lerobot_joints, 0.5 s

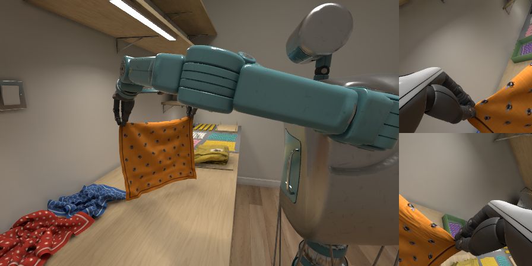R joints 137 26 -113 116 72 -101 120, 518 -174 1108, 24 -19 -95, 75 -59 30, 0, tips 15 41 125, 23 50 126, 4 49 125. L joints 112 23 -95 66 93 -41 10, 697 56 1107, 25 -19 -95, -76 57 -31, 0, tips 14 -39 125, 20 -51 126, 4 -50 125. Torso joints 269. Base. Camera 308 655 1220, 20 -96 -22, -98 -20 1
{"right_j1.pos": 136.8, "right_j2.pos": 25.6, "right_j3.pos": -112.8, "right_j4.pos": 116.1, "right_j5.pos": 71.7, "right_j6.pos": -100.6, "right_j7.pos": 120.2, "right_grip.pos": 0, "right_thumb_x.pos": 14.6, "right_thumb_y.pos": 40.5, "right_thumb_z.pos": 124.8, "right_index_x.pos": 22.6, "right_index_y.pos": 50.0, "right_index_z.pos": 125.6, "right_middle_x.pos": 3.8, "right_middle_y.pos": 49.5, "right_middle_z.pos": 124.5, "left_j1.pos": 112.3, "left_j2.pos": 23.2, "left_j3.pos": -95.0, "left_j4.pos": 66.5, "left_j5.pos": 93.2, "left_j6.pos": -40.5, "left_j7.pos": 9.8, "left_grip.pos": 0, "left_thumb_x.pos": 14.3, "left_thumb_y.pos": -39.0, "left_thumb_z.pos": 125.0, "left_index_x.pos": 20.3, "left_index_y.pos": -50.6, "left_index_z.pos": 125.7, "left_middle_x.pos": 4.1, "left_middle_y.pos": -50.0, "left_middle_z.pos": 125.2, "t1.pos": 269.0, "forward.pos": 0.0, "left.pos": 0.0, "turn_left.pos": 0.0}

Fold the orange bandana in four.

{"right_j1.pos": 134.7, "right_j2.pos": 23.4, "right_j3.pos": -112.3, "right_j4.pos": 119.5, "right_j5.pos": 74.8, "right_j6.pos": -100.3, "right_j7.pos": 126.7, "right_grip.pos": 0, "right_thumb_x.pos": 16.2, "right_thumb_y.pos": 56.0, "right_thumb_z.pos": 119.6, "right_index_x.pos": 20.4, "right_index_y.pos": 40.0, "right_index_z.pos": 121.8, "right_middle_x.pos": 4.2, "right_middle_y.pos": 46.1, "right_middle_z.pos": 122.9, "left_j1.pos": 111.7, "left_j2.pos": 28.2, "left_j3.pos": -96.8, "left_j4.pos": 74.5, "left_j5.pos": 91.1, "left_j6.pos": -41.9, "left_j7.pos": 13.1, "left_grip.pos": 0, "left_thumb_x.pos": 16.7, "left_thumb_y.pos": -55.0, "left_thumb_z.pos": 119.3, "left_index_x.pos": 19.6, "left_index_y.pos": -39.7, "left_index_z.pos": 122.0, "left_middle_x.pos": 4.1, "left_middle_y.pos": -46.6, "left_middle_z.pos": 123.3, "t1.pos": 268.7, "forward.pos": 0.1, "left.pos": 0.1, "turn_left.pos": 0.0}
